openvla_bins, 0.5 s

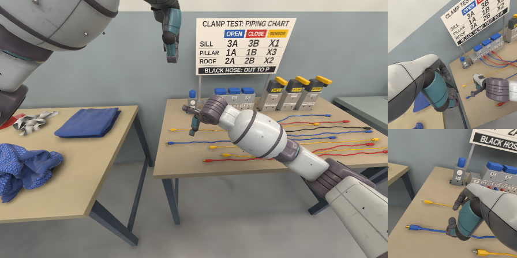R -10 6 714, -35 69 63, 14 -63 77, 13, tips 24 35 133, 26 82 136, 8 54 93. L -58 -196 390, 0 77 64, 7 64 -76, 13, tips 24 -34 133, 26 -81 135, 8 -55 93. Base. Head -4 40. Camera 530, 0 -77 -64

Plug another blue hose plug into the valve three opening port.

73 158 125 137 100 100 28 128 128 128 128 128 128 128 128 128 128 128 128 128 128 128 28 128 128 128 128 128 128 128 128 128 128 128 128 128 128
